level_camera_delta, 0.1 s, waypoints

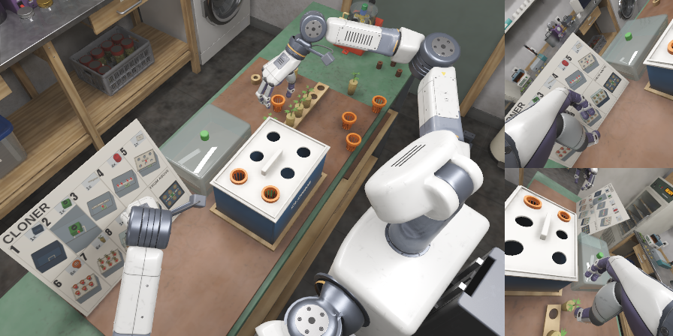R 69 804 805, 0 100 -1, -88 0 -48, 59, tips 15 9 124, 24 84 125, 6 84 125, -10 40 66, -21 39 60. L -222 803 389, 1 100 -2, 52 -3 -85, 28, tips 15 -25 125, 23 -69 125, 7 -68 125, -10 -40 66, -21 -39 59. Base. Camera 1022, 0 82 57, 100 1 0

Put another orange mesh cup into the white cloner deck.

R509512602500499500501t500500500i500501500m500501500r500500500l500500500 L500501500500500500499t500500500i500500500m500499500r500500500l500500500 B500501500
